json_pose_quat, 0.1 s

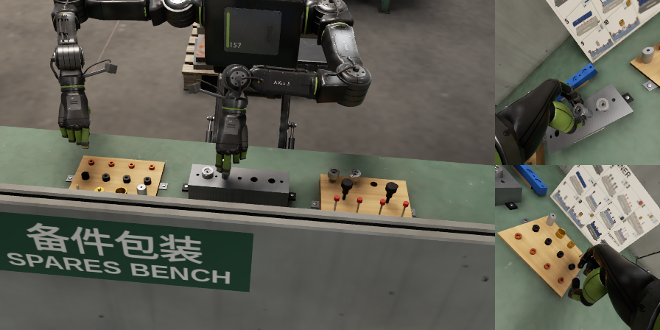R 454 -409 892, 0 0 -100, 96 27 0, 12, tips 17 28 106, 18 66 108, 6 43 74, -10 40 66, -22 39 60. L 510 -32 908, -8 0 -100, -100 -1 8, 22, tips 15 -27 124, 24 -63 125, 7 -64 125, -10 -43 56, -21 -38 54. Base. Camera 1545 74 1869, -73 -3 -68, -8 100 4
{"right": {"position": [0.454, -0.409, 0.892], "rotation": [0.001, -0.605, -0.797, 0.002], "gripper": 0.012, "thumb": [0.017, 0.028, 0.106], "index": [0.018, 0.066, 0.108], "middle": [0.006, 0.043, 0.074], "ring": [-0.010, 0.040, 0.066], "little": [-0.022, 0.039, 0.060]}, "left": {"position": [0.510, -0.032, 0.908], "rotation": [0.028, 0.709, -0.704, -0.028], "gripper": 0.022, "thumb": [0.015, -0.027, 0.124], "index": [0.024, -0.063, 0.125], "middle": [0.007, -0.064, 0.125], "ring": [-0.010, -0.043, 0.056], "little": [-0.021, -0.038, 0.054]}, "base": [0.000, 0.000, 0.000]}

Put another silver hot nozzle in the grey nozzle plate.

{"right": {"index": [0.017, 0.066, 0.108], "middle": [0.006, 0.044, 0.074], "ring": [-0.010, 0.040, 0.067], "little": [-0.021, 0.039, 0.059]}, "left": {"position": [0.506, -0.032, 0.907], "rotation": [0.002, 0.709, -0.705, -0.006], "gripper": 0.007, "thumb": [0.019, -0.055, 0.113], "index": [0.022, -0.048, 0.120], "middle": [0.006, -0.050, 0.119], "ring": [-0.010, -0.043, 0.055], "little": [-0.020, -0.038, 0.055]}}
